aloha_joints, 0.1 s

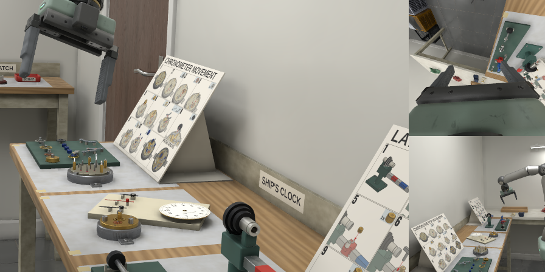R joints -11 3 -30 104 -32 80 -112, 377 -232 298, -25 -49 -84, 94 10 -33, 110. Torso joints 468. Camera 184 -1230 431, 38 90 -20, 92 -38 6
[-0.194, 0.057, -0.520, 1.823, -0.553, 1.395, -1.948, 1.00, 0.468]

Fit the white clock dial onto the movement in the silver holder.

[-0.162, 0.181, -0.527, 1.701, -0.354, 1.452, -1.890, 1.00, 0.468]
